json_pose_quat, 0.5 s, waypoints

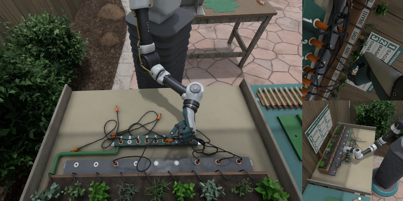R 458 -536 157, -31 -91 -27, 94 -33 0, 3, tips 16 33 124, 16 57 125, 7 45 63, -10 43 56, -22 42 51. Base. Camera 553 -738 758, -39 41 -83, 76 64 -4
{"arm": {"position": [0.458, -0.536, 0.157], "rotation": [0.352, 0.649, 0.461, -0.493], "gripper": 0.003, "thumb": [0.016, 0.033, 0.124], "index": [0.016, 0.057, 0.125], "middle": [0.007, 0.045, 0.063], "ring": [-0.010, 0.043, 0.056], "little": [-0.022, 0.042, 0.051]}, "base": [0.000, 0.000, 0.000]}

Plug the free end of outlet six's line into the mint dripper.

{"arm": {"position": [0.490, -0.565, 0.185], "rotation": [0.433, 0.563, 0.534, -0.458], "gripper": 0.000, "thumb": [0.018, 0.048, 0.119], "index": [0.019, 0.043, 0.120], "little": [-0.021, 0.041, 0.051]}, "base": [0.000, 0.000, -0.001]}
